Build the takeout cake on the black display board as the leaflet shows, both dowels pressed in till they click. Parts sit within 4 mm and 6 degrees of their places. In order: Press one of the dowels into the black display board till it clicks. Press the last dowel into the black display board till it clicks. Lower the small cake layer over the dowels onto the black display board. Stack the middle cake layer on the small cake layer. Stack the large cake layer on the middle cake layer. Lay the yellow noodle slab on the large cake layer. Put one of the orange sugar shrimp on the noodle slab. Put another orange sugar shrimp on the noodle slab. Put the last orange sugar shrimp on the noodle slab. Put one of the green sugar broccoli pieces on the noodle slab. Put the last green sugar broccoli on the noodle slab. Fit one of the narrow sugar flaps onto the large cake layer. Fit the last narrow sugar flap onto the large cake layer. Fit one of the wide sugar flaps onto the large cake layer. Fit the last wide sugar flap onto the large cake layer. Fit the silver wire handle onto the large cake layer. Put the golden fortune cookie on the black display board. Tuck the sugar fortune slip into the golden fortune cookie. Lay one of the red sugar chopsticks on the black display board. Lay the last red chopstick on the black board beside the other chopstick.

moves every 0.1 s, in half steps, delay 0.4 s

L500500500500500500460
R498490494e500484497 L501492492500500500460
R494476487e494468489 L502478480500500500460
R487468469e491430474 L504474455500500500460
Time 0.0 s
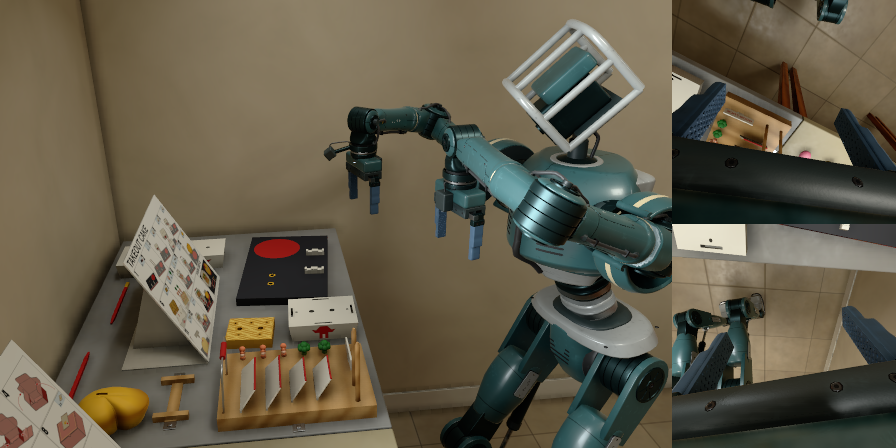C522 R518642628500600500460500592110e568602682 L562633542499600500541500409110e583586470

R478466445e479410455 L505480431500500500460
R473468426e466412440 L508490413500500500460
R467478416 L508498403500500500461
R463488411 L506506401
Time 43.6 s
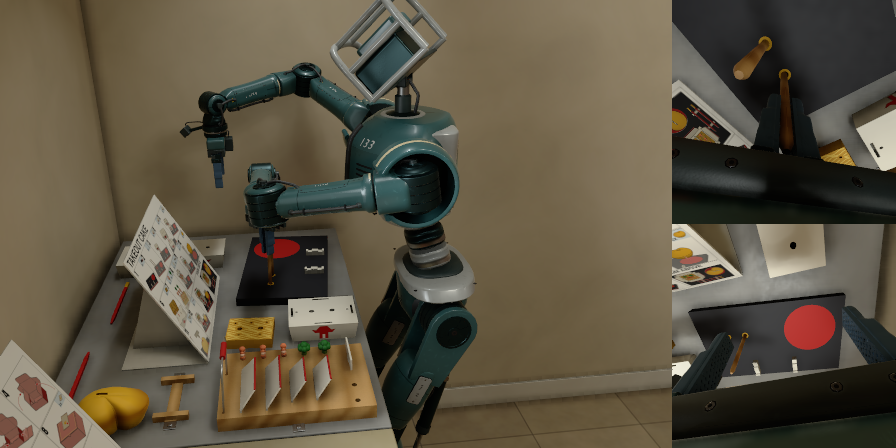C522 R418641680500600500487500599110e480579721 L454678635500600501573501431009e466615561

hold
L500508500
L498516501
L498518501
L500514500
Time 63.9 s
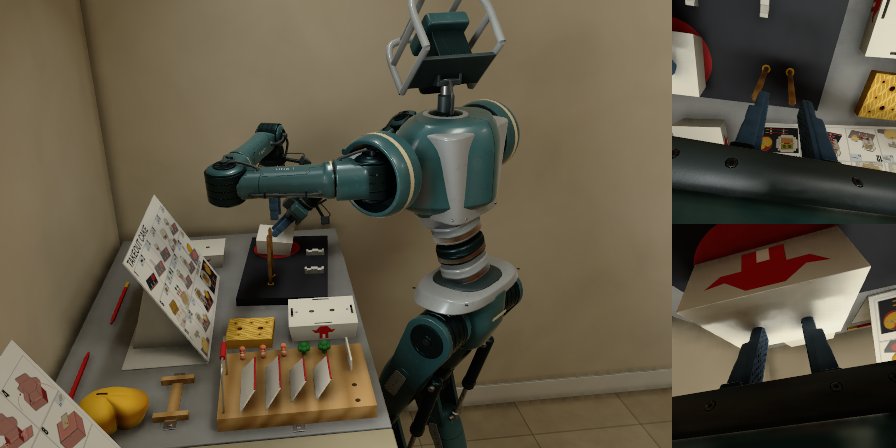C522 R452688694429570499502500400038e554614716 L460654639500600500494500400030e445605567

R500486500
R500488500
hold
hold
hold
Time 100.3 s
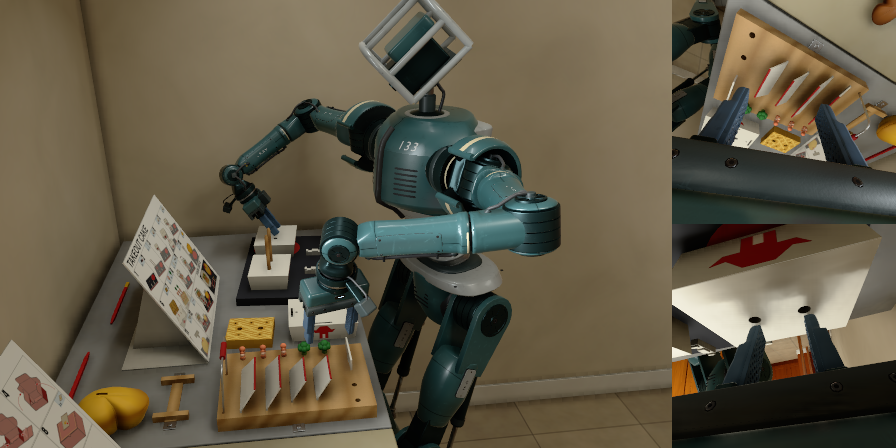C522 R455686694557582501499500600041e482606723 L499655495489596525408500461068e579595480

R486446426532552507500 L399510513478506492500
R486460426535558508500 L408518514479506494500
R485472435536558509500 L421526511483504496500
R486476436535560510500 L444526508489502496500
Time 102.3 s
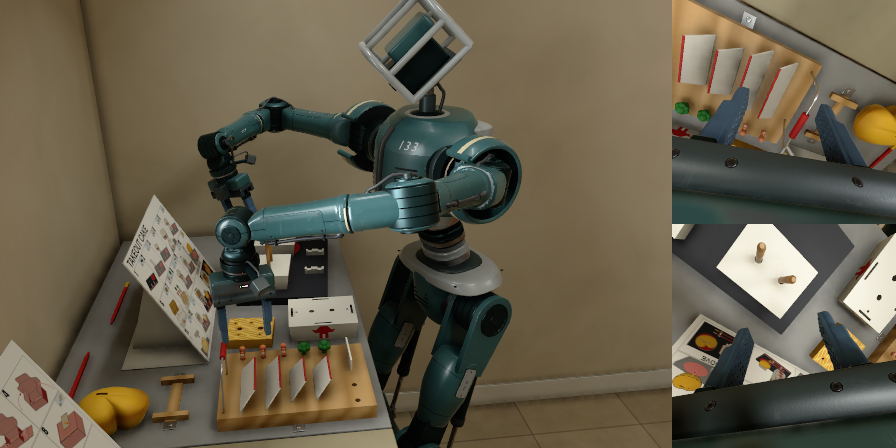C522 R441655631529596501575478438066e457599700 L461659501501600500405500468068e534591494

R486496436513568510500
R486496436512568511500
R486498436512568511500
R486498436509568511500e487480441
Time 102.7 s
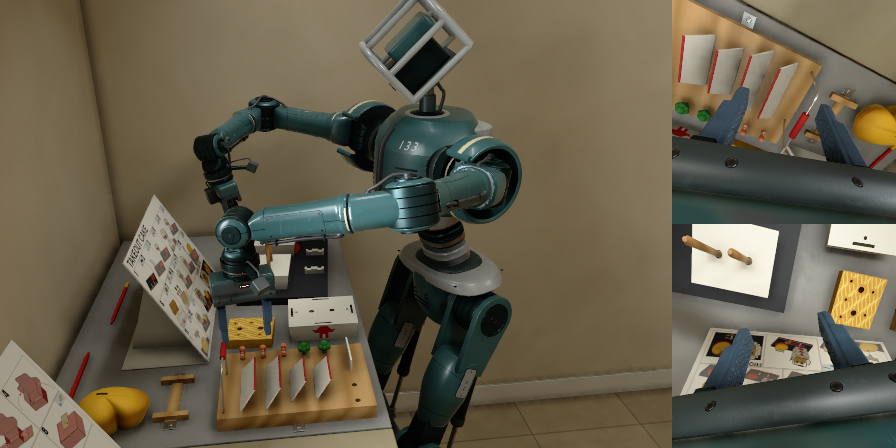C522 R437653617521598501536493407066e451596688 L461659501500600500405500468068e534591494

R485498437509568511500
R485500435506570511500
R485502432506570511500
R482506424503568510500
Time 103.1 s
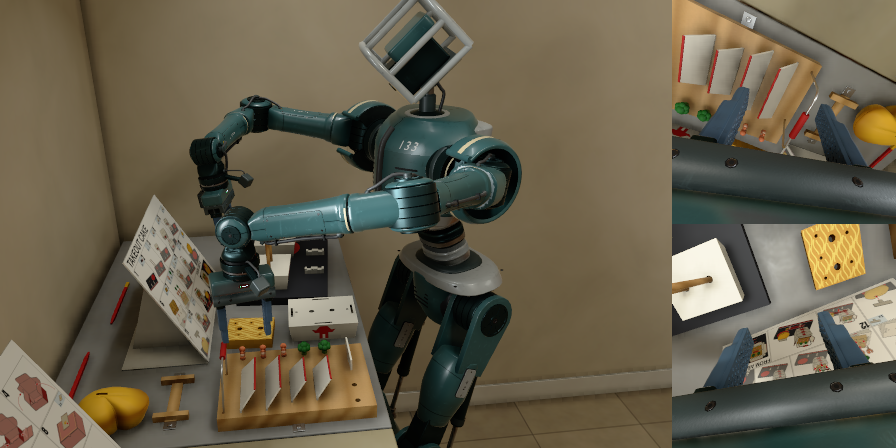C522 R434652603514599501486503401066e447593676 L461659501501600500405500468068e534591494

R481510417503566510500
R482518416502556509500
R485522422501542507500
R488524445498526504500
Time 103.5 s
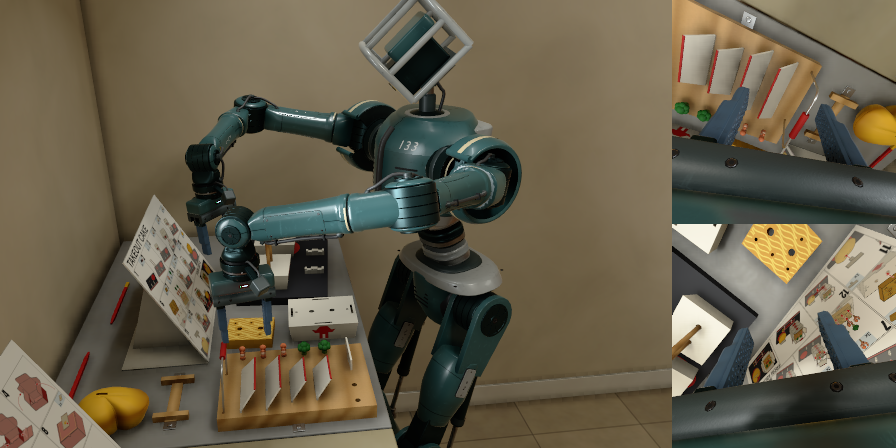C522 R431652588506600501438504422066e445590662 L461659501501600500405500468068e534591494

R493524470498512501500
R497514487
hold
R500500500
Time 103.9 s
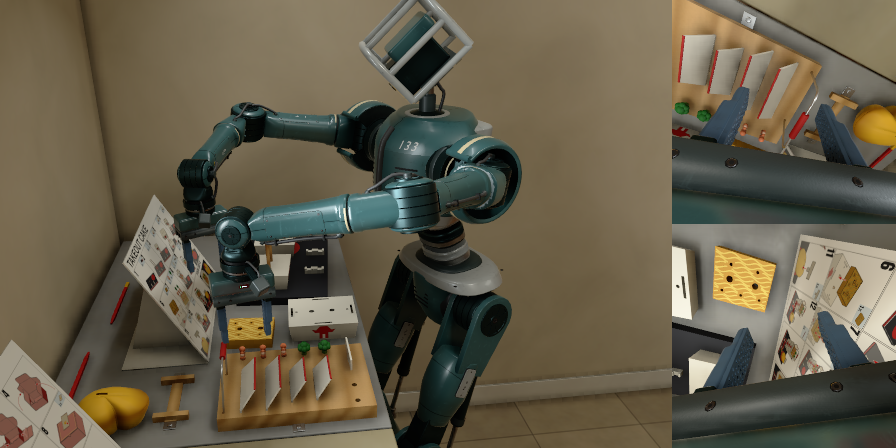C522 R427656570501600501413501451066e446591643 L461659501501600500405500468068e534591494

hold
hold
B500500496
B499501489
B499501480
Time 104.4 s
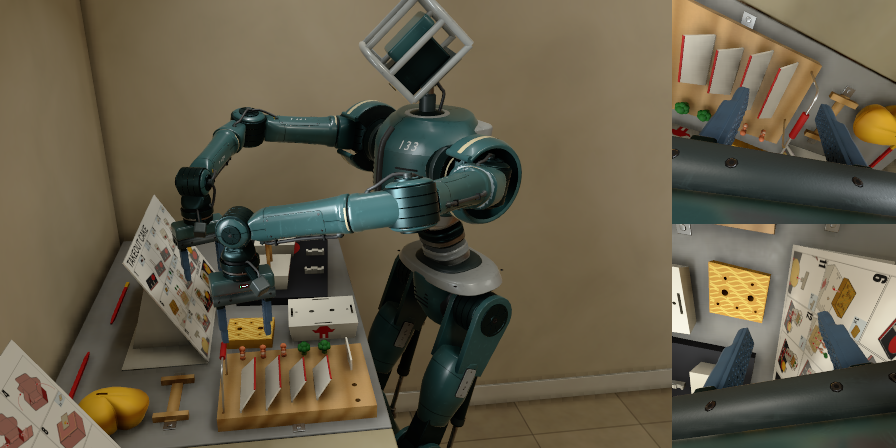C522 R427659568500600500411501453066e447593639 L461659501500600500405500468068e534591494

B498501472
B498502465
B497503458
B497503451
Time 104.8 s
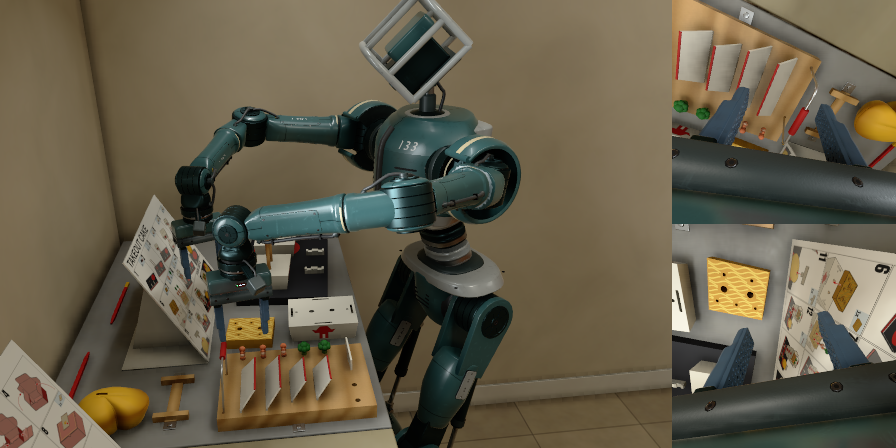C522 R426659570500600500411501455066e447593641 L458659503500600500405500470068e532591494

B497503444
B497503439
B496504434
B496504430
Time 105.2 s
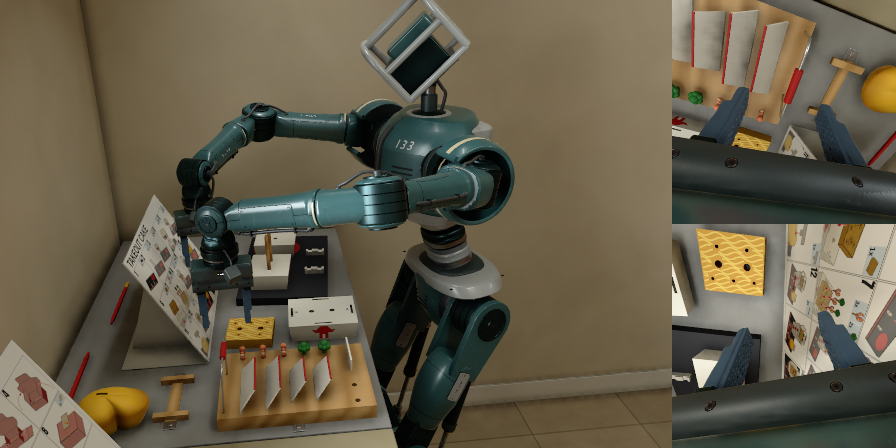C522 R423659586500600500406501466066e452593652 L448659515501600500402501481068e522591497

B496504426
B495505422
B495505420
B495505418
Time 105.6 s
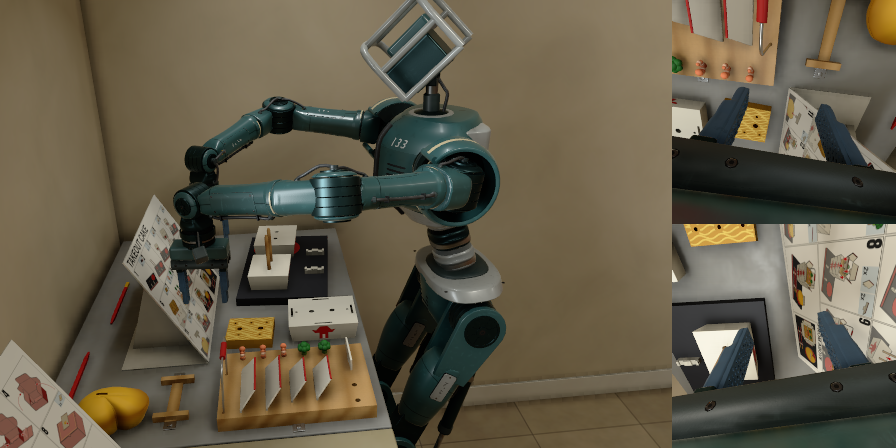C522 R423659612501600500401501485066e463593671 L433659538501600500400501500068e503591506

B496505418
B495505418
B495505420
B495504421
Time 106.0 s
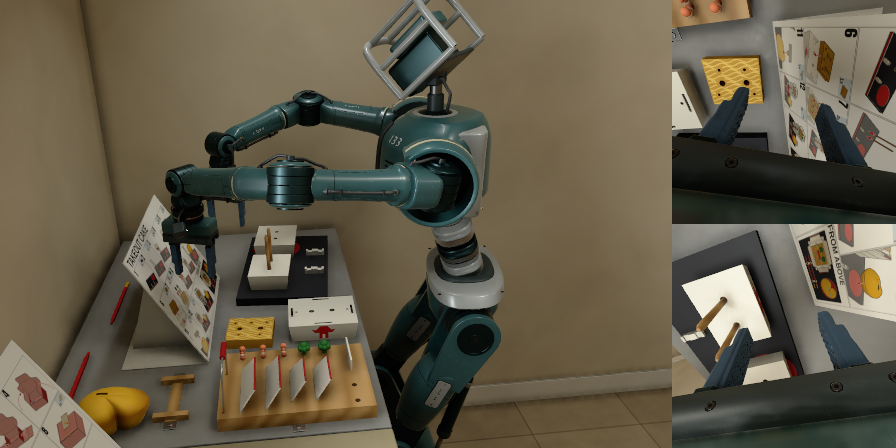C522 R430659644500600500400500509066e482593691 L422659569501600500403501524068e482591522

B496504423
B496504427
B496504431
B496504435
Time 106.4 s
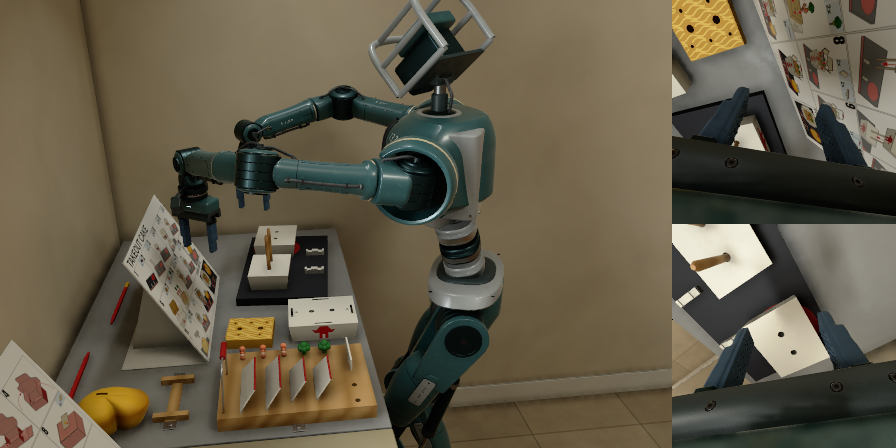C522 R444659675500600500406500533066e507593707 L418659604501600500412501548068e465591543

B497504441
B497503446
B497503453
B497502460
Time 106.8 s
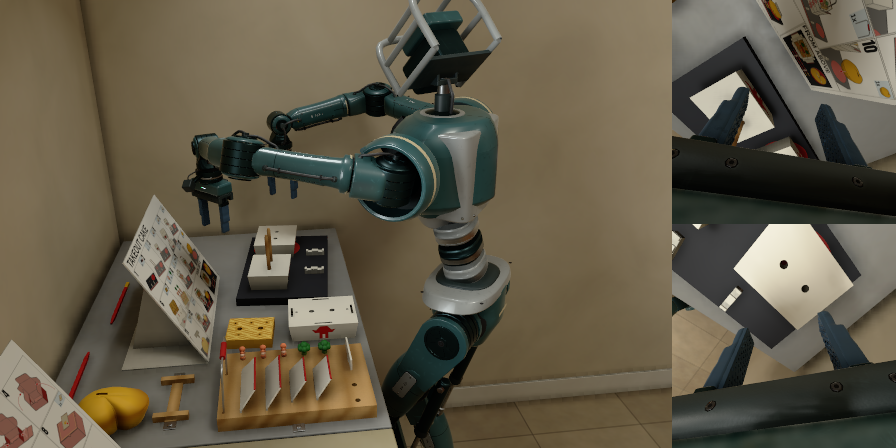C522 R463659698500600500415500553066e532593716 L422659635500600499425501566068e454591566

B498502467
B499501475
B499501484
B500501492
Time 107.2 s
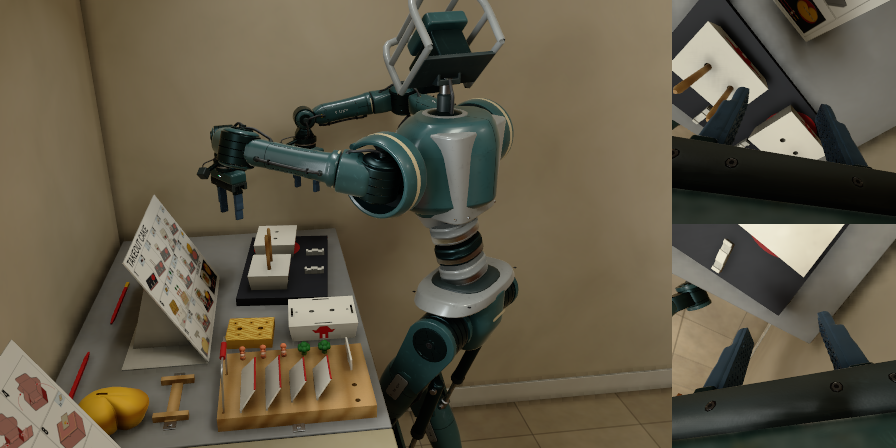C522 R480659712500600500425500566066e551593719 L429659656500600499436501577068e450591583

hold
hold
hold
hold
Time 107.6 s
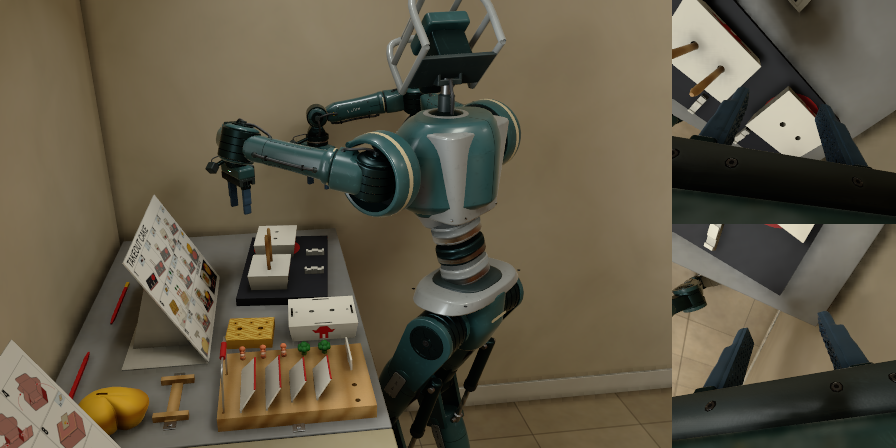C522 R487659717500600500429501571066e561593719 L433659664500600499441501581068e449591592

R475506495497498503500 L491510492506496495500
R450516490494498505500 L481526487513492487500
R442538486490498510500 L486554496522490477500
R443558485486500514500 L499574511530488467500
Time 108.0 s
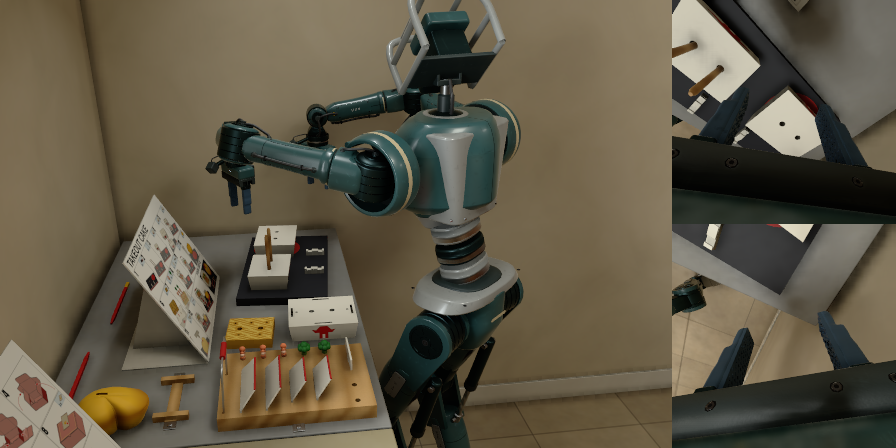C522 R487659717500600500429501571066e561593719 L433659665500600500441500581068e448591592

R450572487484502516500 L513584525533488462500
R456576484484500518500 L521580532533488462500
R463572484487500516500 L524570529527488467500
R474560488489500512500 L524556526521492475500
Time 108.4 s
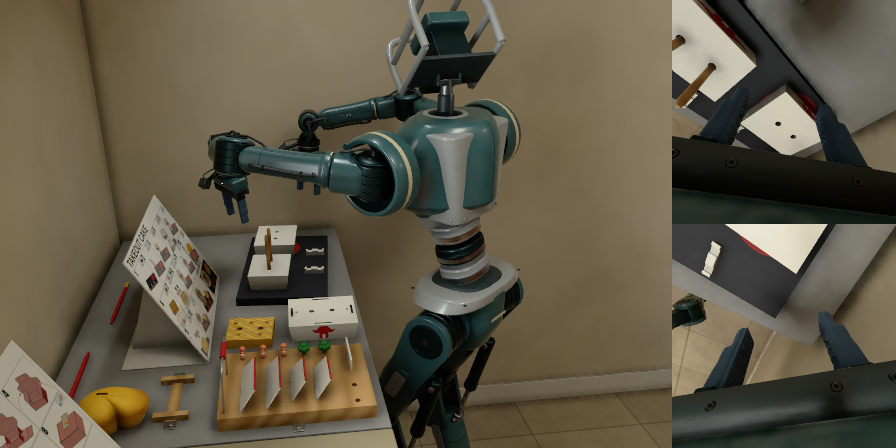C522 R477665714495600494428501570066e555597715 L431667663513598512436499577068e446596587

R484544490494500508500 L521540522514496483500
R491528495 L513524515508498491500
R495514497498500501500 L508512506503498497500
hold
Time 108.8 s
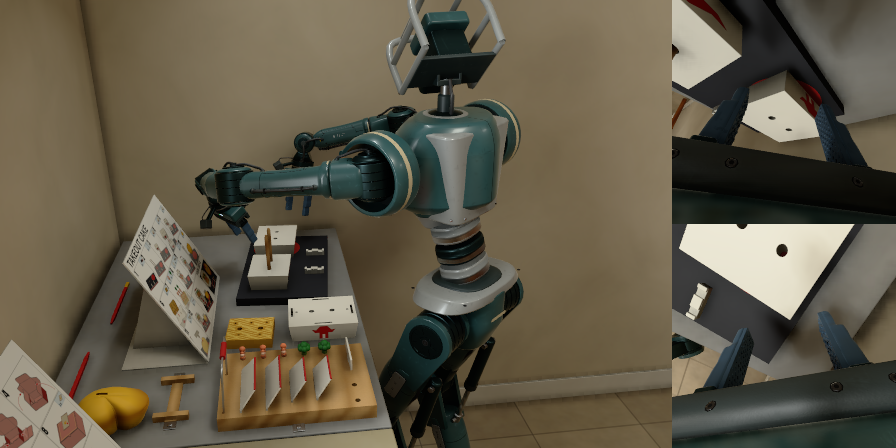C522 R468681711484597483428501570066e550610712 L435684670535587535430500571068e446613585

hold
hold
R500512503501502502500 L505512509
R498526504 L511526517
